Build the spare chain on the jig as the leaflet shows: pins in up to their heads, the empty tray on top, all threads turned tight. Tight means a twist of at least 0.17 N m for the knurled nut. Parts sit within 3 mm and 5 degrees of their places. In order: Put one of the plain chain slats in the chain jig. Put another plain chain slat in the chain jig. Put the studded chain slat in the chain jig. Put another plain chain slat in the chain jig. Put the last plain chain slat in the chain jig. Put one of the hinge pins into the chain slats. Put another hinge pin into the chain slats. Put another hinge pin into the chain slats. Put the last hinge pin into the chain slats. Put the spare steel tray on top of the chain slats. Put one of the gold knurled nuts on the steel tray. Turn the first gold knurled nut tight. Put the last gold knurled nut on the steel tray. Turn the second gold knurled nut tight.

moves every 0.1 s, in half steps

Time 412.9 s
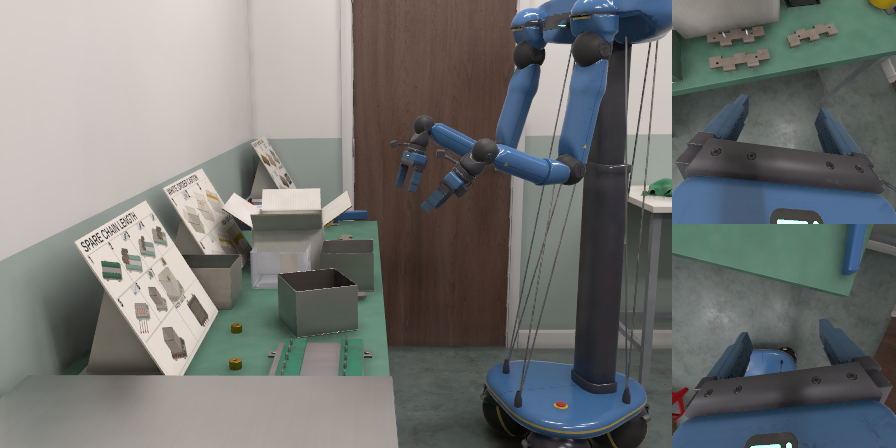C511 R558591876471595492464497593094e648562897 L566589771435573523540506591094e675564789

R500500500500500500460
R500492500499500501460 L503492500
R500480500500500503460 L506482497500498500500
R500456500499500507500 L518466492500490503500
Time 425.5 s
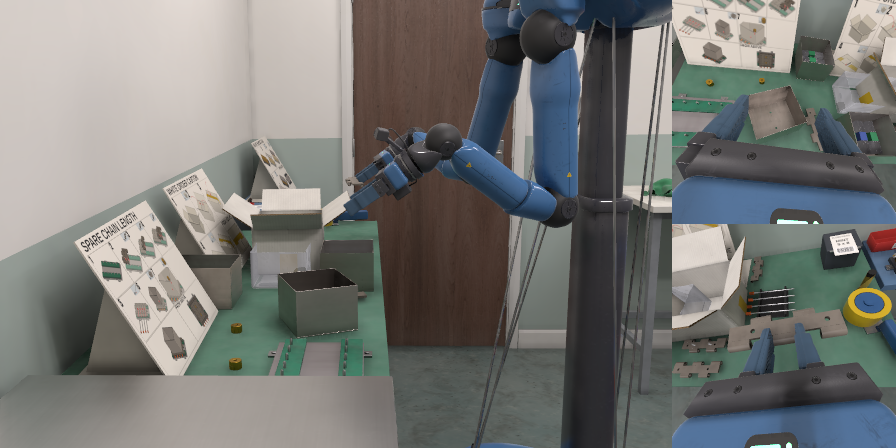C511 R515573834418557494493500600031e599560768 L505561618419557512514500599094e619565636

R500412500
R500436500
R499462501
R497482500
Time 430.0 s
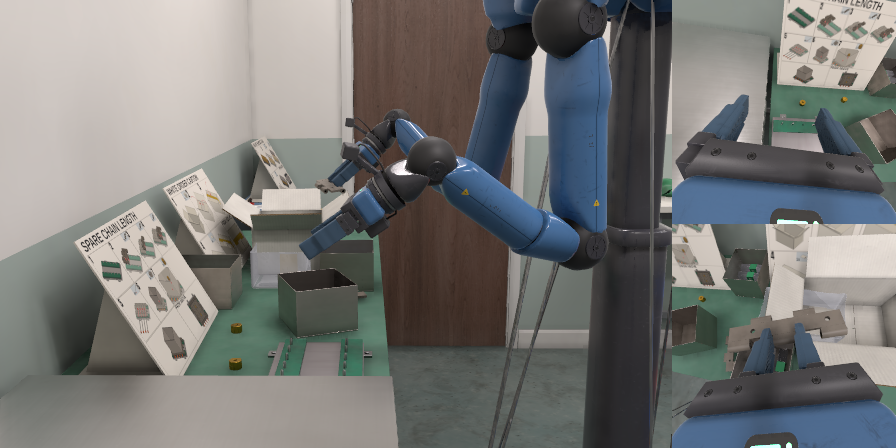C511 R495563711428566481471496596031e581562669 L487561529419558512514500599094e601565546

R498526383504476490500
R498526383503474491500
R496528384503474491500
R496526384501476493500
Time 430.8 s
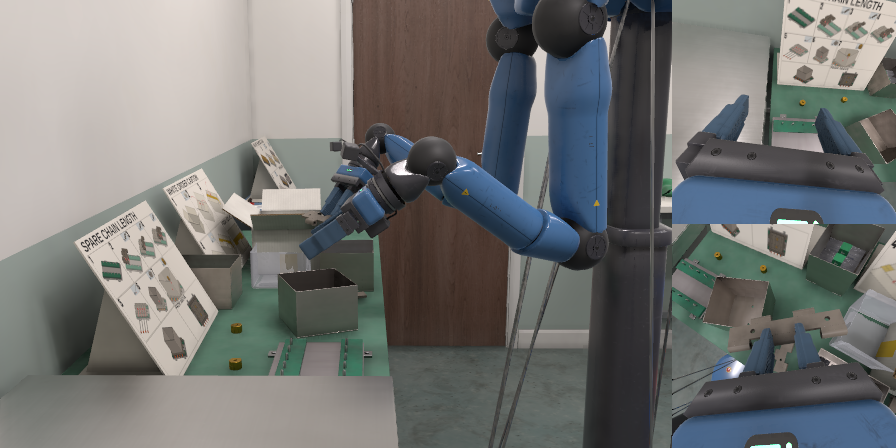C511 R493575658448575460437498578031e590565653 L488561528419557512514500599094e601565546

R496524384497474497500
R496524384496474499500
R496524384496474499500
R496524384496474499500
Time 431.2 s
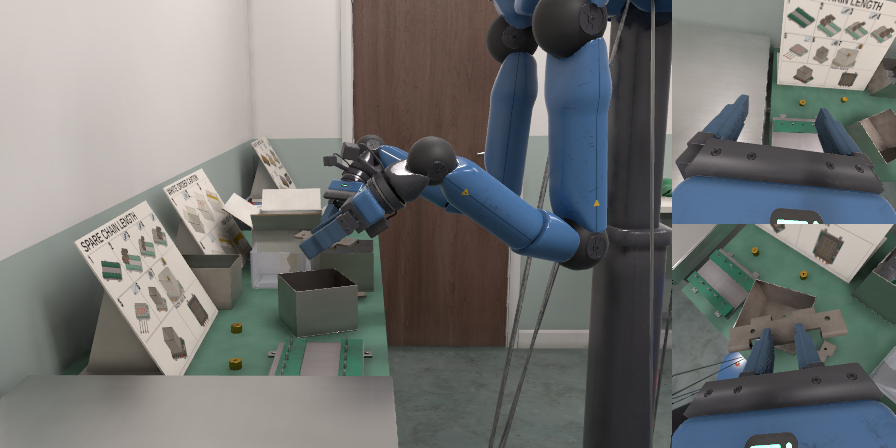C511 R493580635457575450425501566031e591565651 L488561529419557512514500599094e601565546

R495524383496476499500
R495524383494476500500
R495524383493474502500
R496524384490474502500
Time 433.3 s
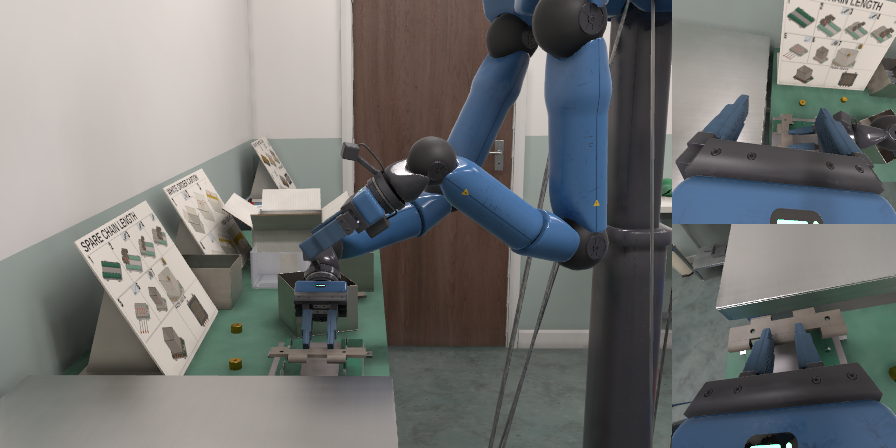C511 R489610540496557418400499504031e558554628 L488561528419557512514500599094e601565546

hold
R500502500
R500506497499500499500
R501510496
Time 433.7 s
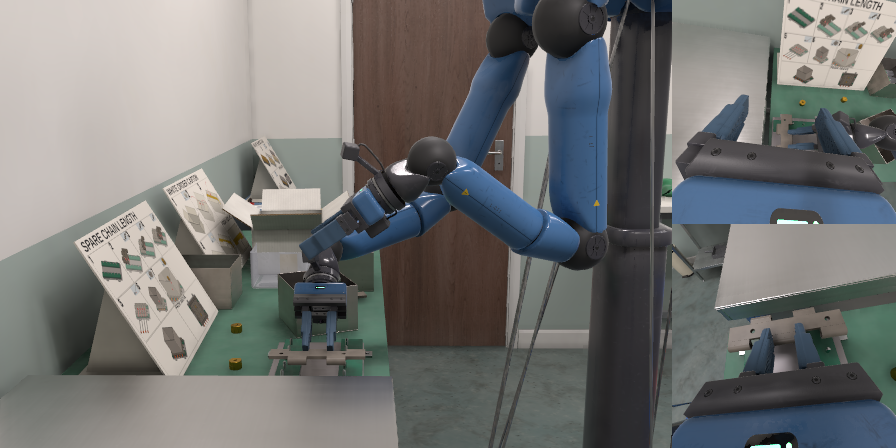C511 R489611540497556418400500504031e557554628 L488561528419557512514500599094e601565546

R501516496501500499500
R500520497
R499520499
R500520500
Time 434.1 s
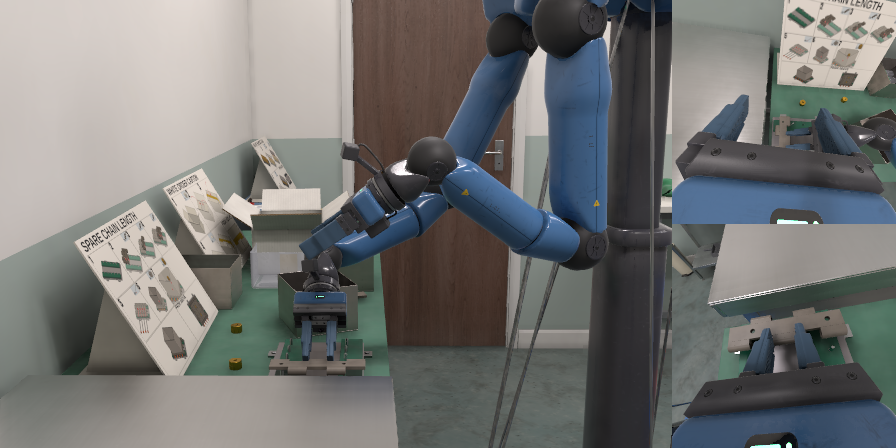C511 R489615539497557418400500504031e555552626 L487561528419557512514500599094e601565546

R500516500
R500510500
R500506500
hold
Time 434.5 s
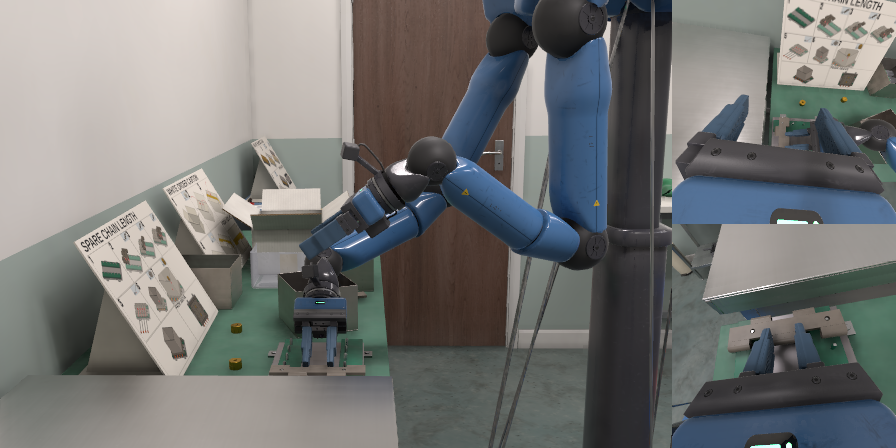C511 R489617539497557418400500504031e554551625 L488561528419557512514500599094e601565546

hold
R500502500500500500513
hold
hold
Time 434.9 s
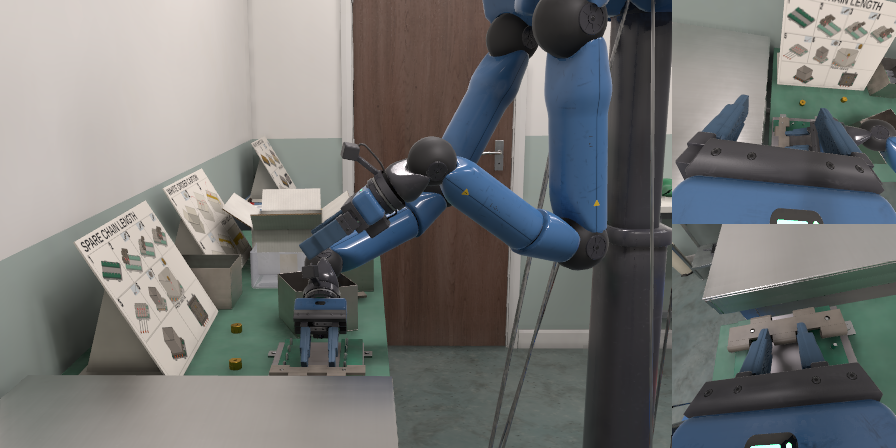C511 R489617539497556418400500504037e554551625 L488561529419557512514500599094e601565546

hold
R500496500
R501488501
R504480504500500500504
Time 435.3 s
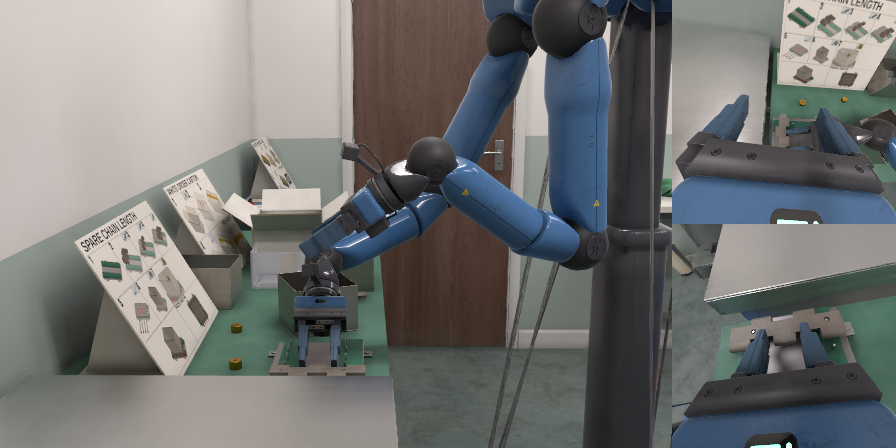C511 R489616539497557418400500504048e554552626 L487561528419557512514500599094e601565546

R512462511503498503500
R523448522504496507500
R538438538507494512500
R550436549510492515500
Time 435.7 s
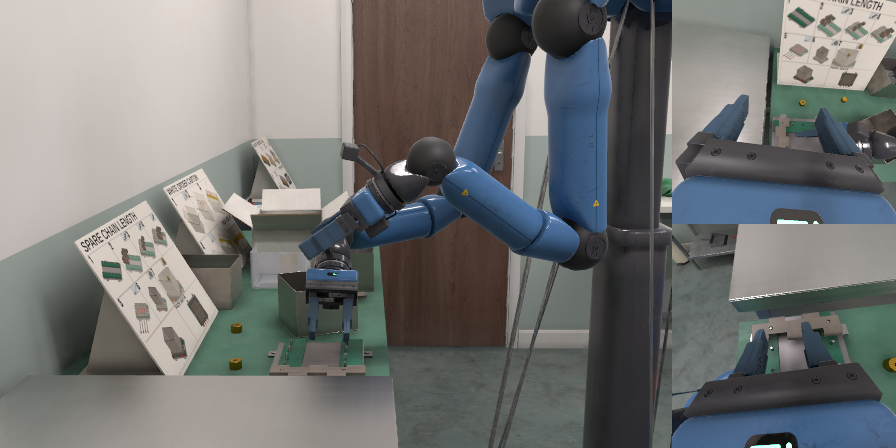C511 R494606544496560420400494501048e565558632 L487561528419557512514500599094e601565546

R560436559513490518500
R564436566513488521500
R559444577513486521500
R551456586515486519500
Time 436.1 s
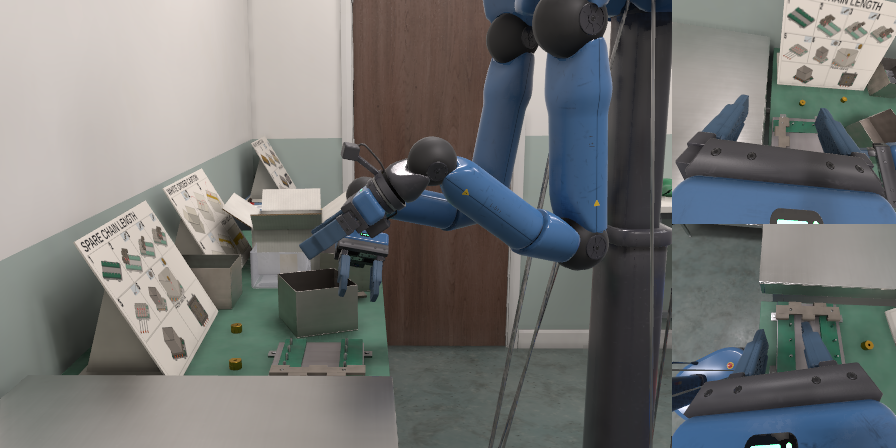C511 R509591562492568427403478490048e581564642 L488561528419557512514500599094e601565546

R537474598516486518500
R525490608518484519500
R518498615518484519500
R514502620516484518500
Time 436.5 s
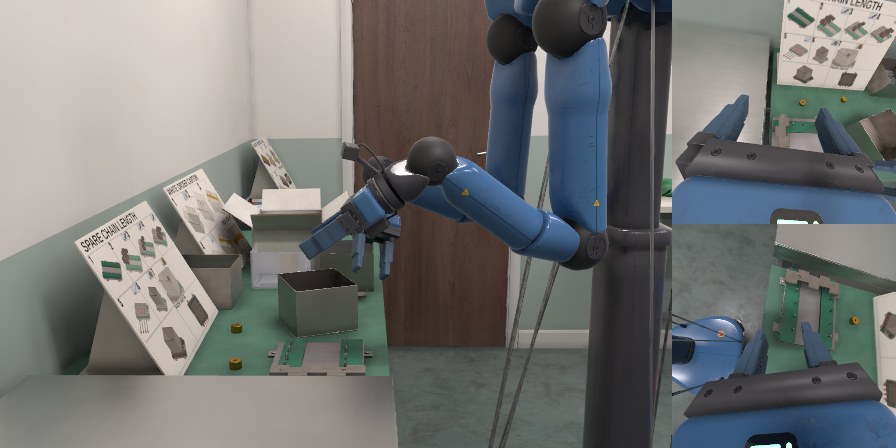C511 R514588587489575435409466476048e593565649 L487561528419557512514500599094e601565546

R513504621516484518500
R513504621516484518500
R514504620519484518500
R513506621520484516500
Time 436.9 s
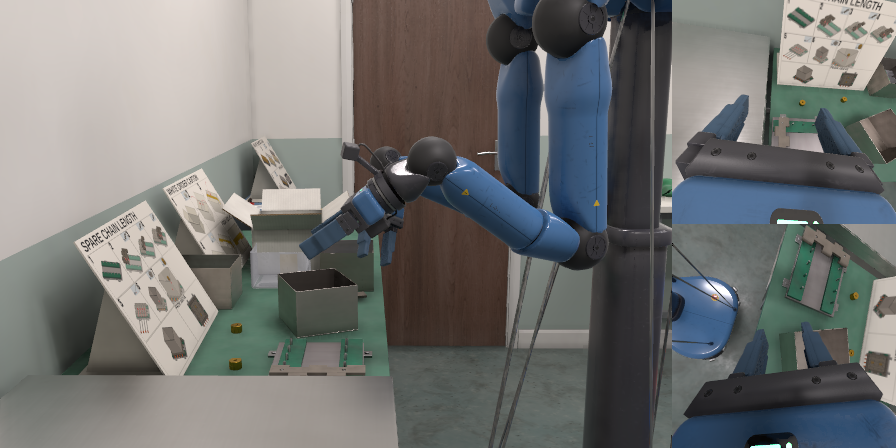C511 R517588610485580442417458463048e602565651 L488561529419557512514500599094e601565546

R513506621519482515500
R513504621519482515500
R511504623519482515500
R511504623520482516500
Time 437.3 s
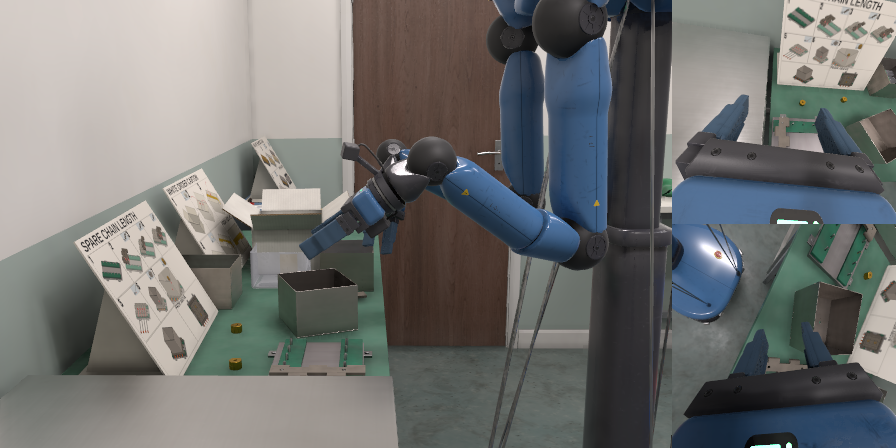C511 R520589637482585451428455447048e604565648 L488561528419557512514500599094e601565546

R511504623520484516500
R511502623522484518500
R510502624525486518500
R510504624526486519500
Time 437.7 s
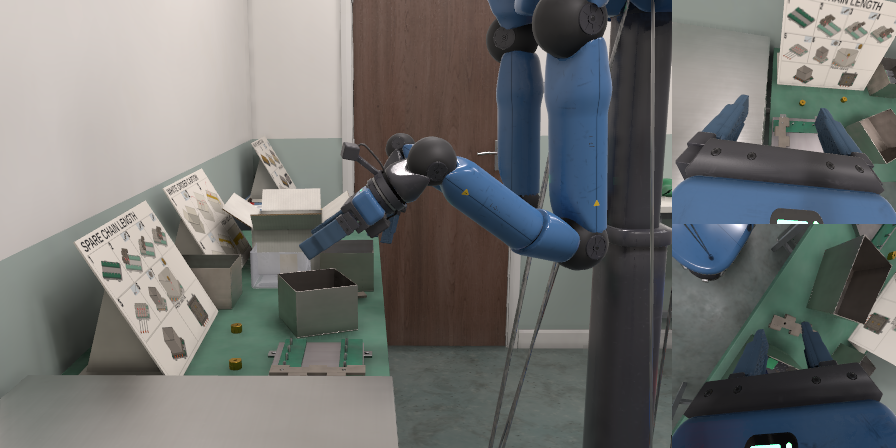C511 R523589668474590465443456431048e601565647 L488561528419557512514500599094e601565546

R510504624527484517500
R511502626527484515500
R511502626526482510500
R511502626526482508500
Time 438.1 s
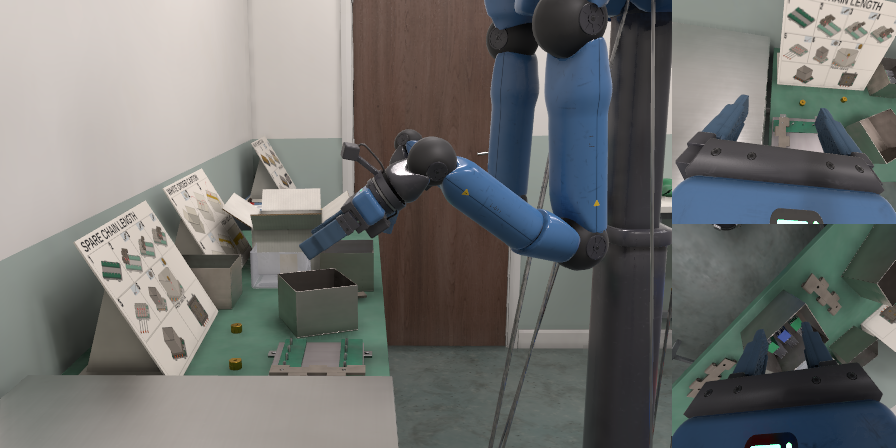C511 R526590695468592478457465417048e595565651 L488561528419557512514500599094e601565546

R514502625523480505500
R513502624521480504500
R508506620517478502500
R504512616514476500500
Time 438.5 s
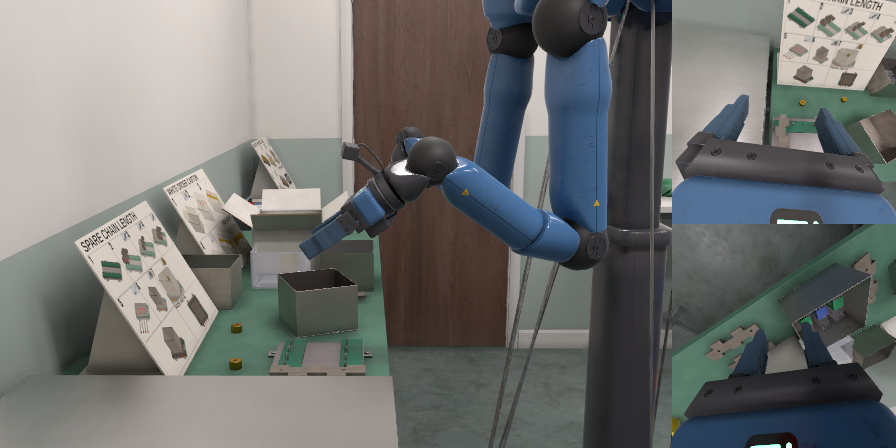C511 R529591722468594485472476407048e587564664 L488561528419557512514500599094e601565546

R488526609516478501500
R469542600520480505500
R455554592523480505500
R445562585523482505500
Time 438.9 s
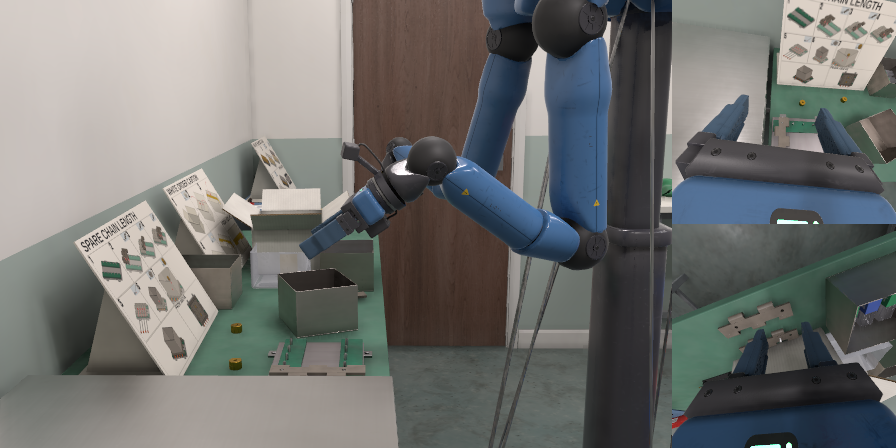C511 R523599741468594492485487402048e580560677 L488561529419557512514500599094e601565546

R447564571521484506500
R458558557517486505500
R472542539511492502500
R484526520507496501500
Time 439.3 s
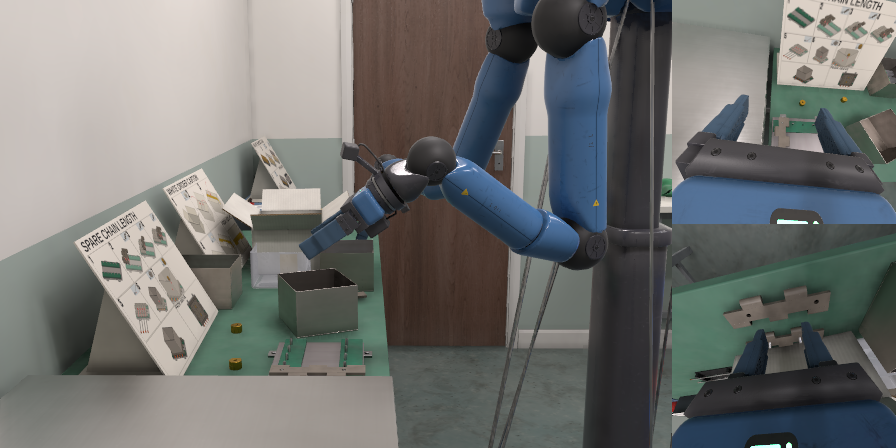C511 R514611754465594500495498400048e575556685 L487561529419558512514500599094e601565546

R493514507504498501500
hold
hold
R500500500
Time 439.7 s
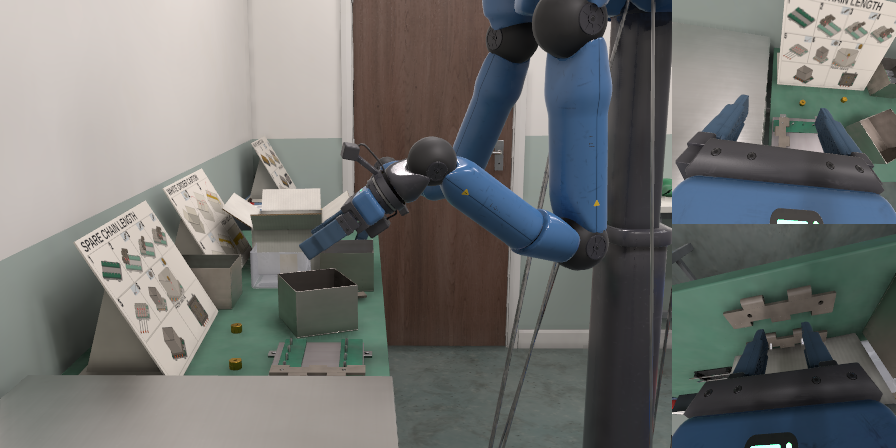C511 R513613755465594501496500400048e574556685 L488561528419557512514500599094e601565546

hold
R497504503
R494508503
R489514503501500501500
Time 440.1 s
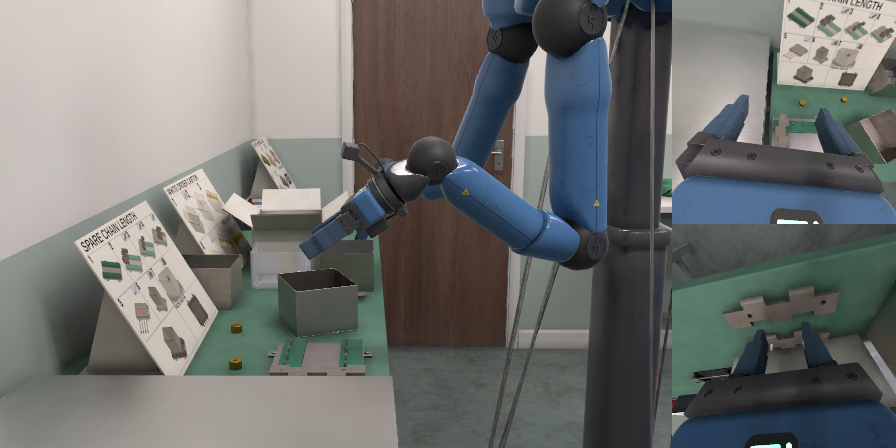C511 R512614755465594501496500400048e574555686 L488561529419557512514500599094e601565546

R483522503
R483526503
R486528503
R492526503
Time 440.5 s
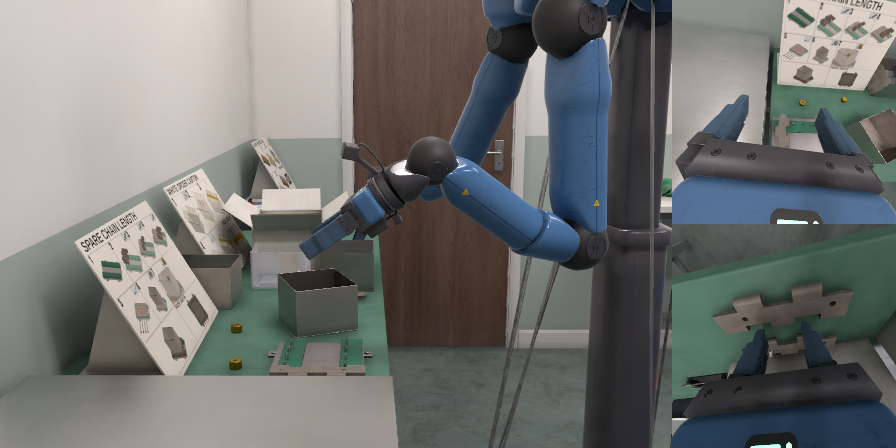C511 R509621756464593501496500400048e572554688 L487561529419557512514500599094e601565546

R497522500
R500516500
R500508500
R500502500
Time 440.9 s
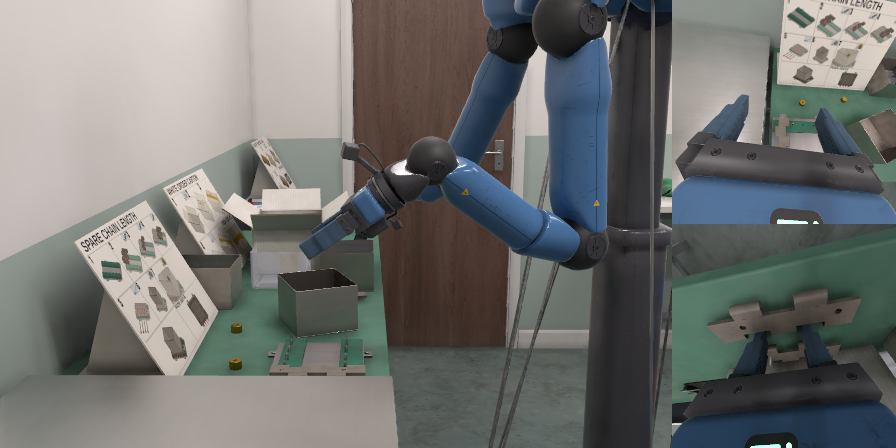C511 R508624756464593502496500400048e571553689 L488561528419557512514500599094e601565546

hold
R500500500500500500460
R500500500500500500460
R500500500501500501460
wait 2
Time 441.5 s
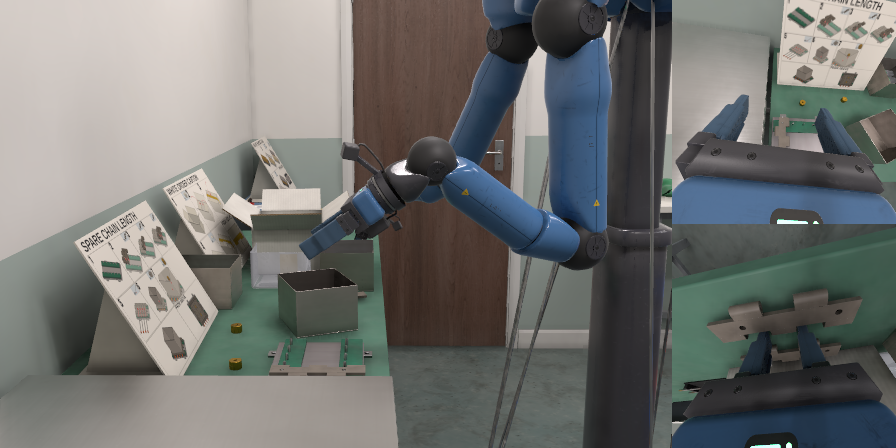C511 R508624756464593502496501400038e571553688 L488561529419557512514500599094e601565546

R501498499500500500462
hold
hold
R500500500
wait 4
R500492500
R503482500
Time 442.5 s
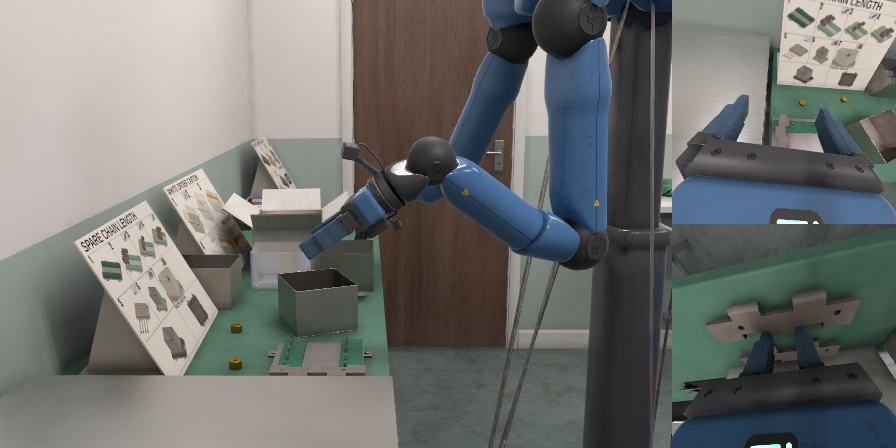C511 R508623756464593502496501400031e571553688 L487561529419557512514500599094e601565546

R511470500
R520458499
R537446499
R552438500
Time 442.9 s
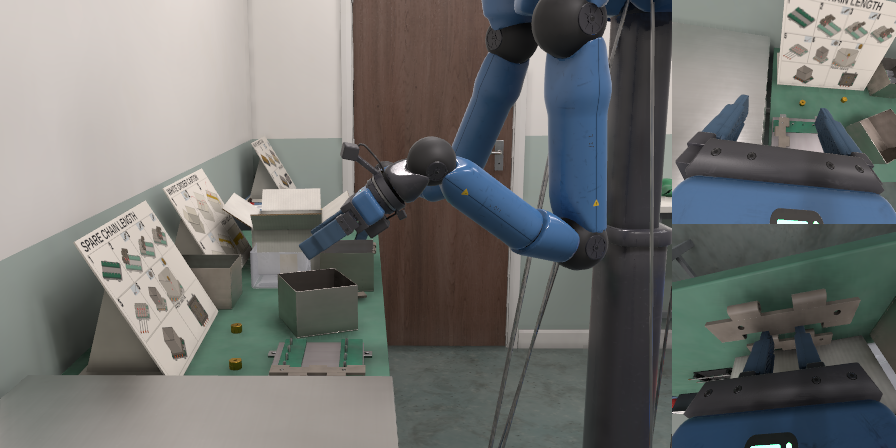C511 R512616756464593502496501400031e575556685 L487561529419557512514500599094e601565546

R566434499501500501500
R575430499503502503500
R569420499503502503500
R552412500503500503500
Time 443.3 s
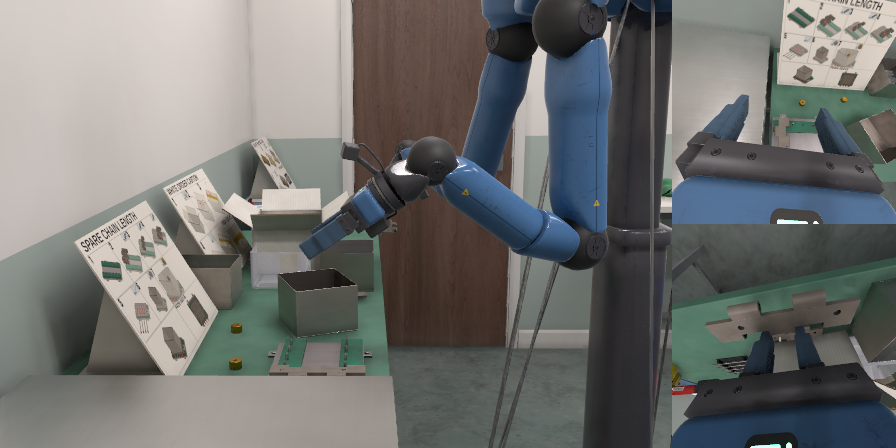C511 R527600756462593505495503400031e582559681 L488561529419557512514500599094e601565546

R521408501503500503500
R492404503503502503500
R463406504503502503500
R439414503504500504500
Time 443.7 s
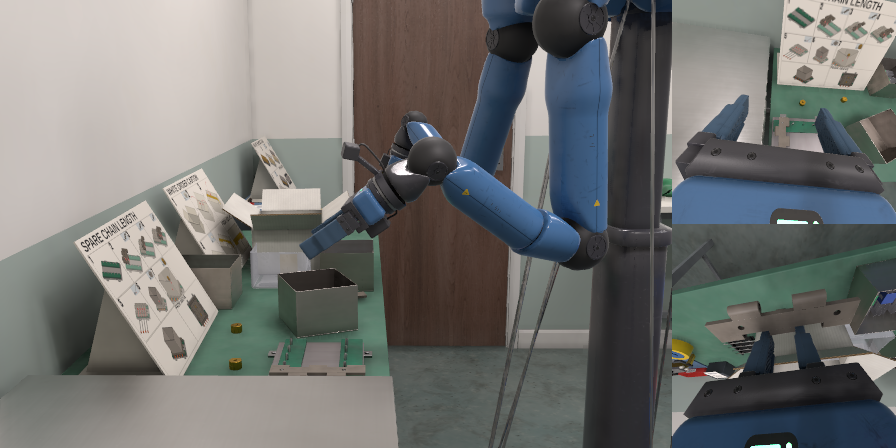C511 R528577756460591508493506400031e580557685 L488561528419557512514500599094e601565546

R431428504504500504500
R435442502
R453460500500500503500
R472476501
